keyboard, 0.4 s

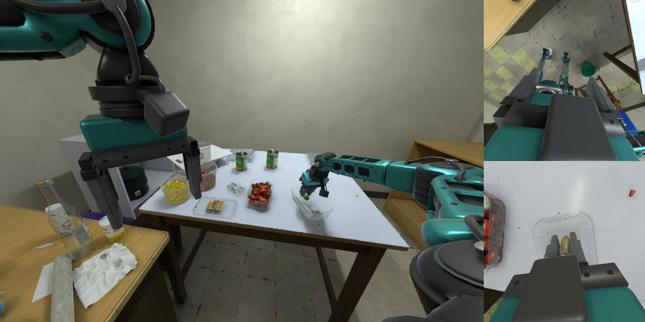R 291 434 614, -7 92 39, 99 0 17, 22. L -120 149 191, 0 100 0, 82 0 57, 94. Camera 482, 0 41 91, 100 0 0

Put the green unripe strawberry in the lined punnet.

R> f11 z16
